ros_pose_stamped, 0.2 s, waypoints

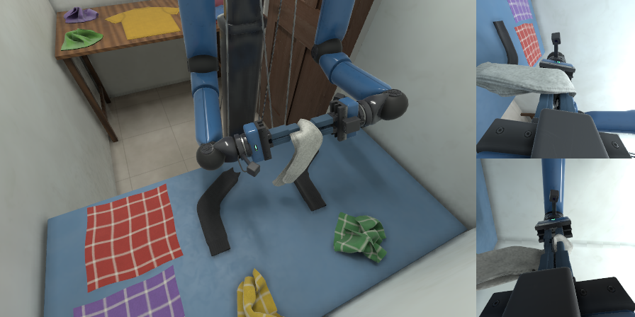R 391 -75 1014, 16 97 20, -37 -13 92, 7. L 405 -46 1020, -15 -97 -19, -37 -12 92, 13. Base. Camera 718 -380 1444, -55 25 -79, 39 92 2
right_pose: {position: {x: 0.3906, y: -0.0750, z: 1.0139}, orientation: {x: -0.060, y: 0.628, z: 0.750, w: 0.199}}
right_gripper: {position: 0.0069}
left_pose: {position: {x: 0.4049, y: -0.0459, z: 1.0195}, orientation: {x: 0.747, y: -0.193, z: 0.061, w: 0.633}}
left_gripper: {position: 0.0134}
base: {forward: 0.0000, left: 0.0000, turn_left: 0.000}

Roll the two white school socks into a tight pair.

right_pose: {position: {x: 0.3899, y: -0.0739, z: 1.0132}, orientation: {x: -0.060, y: 0.629, z: 0.749, w: 0.199}}
right_gripper: {position: 0.0041}
left_pose: {position: {x: 0.4052, y: -0.0360, z: 1.0187}, orientation: {x: 0.749, y: -0.193, z: 0.058, w: 0.631}}
base: {forward: 0.0000, left: -0.0001, turn_left: -0.001}
